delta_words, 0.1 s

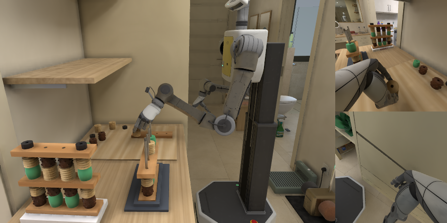R 249 558 1603, 38 93 0, -93 38 0, 104, tips 9 -10 133, 25 112 135, 7 113 135, -11 113 131. L -158 428 1038, -53 84 16, 23 -4 97, 19, tips 15 -26 134, 17 -75 135, 7 -48 67, -11 -46 60. Base. Camera 1400, 0 31 95, 100 1 0

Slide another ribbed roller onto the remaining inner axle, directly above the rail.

R right 0 tipaway 0i500500500m500500500r500500500 L right 1 up 43 near 24 tipaway 0 close 15t502475492i502525492m500500500r500500500 B500500500
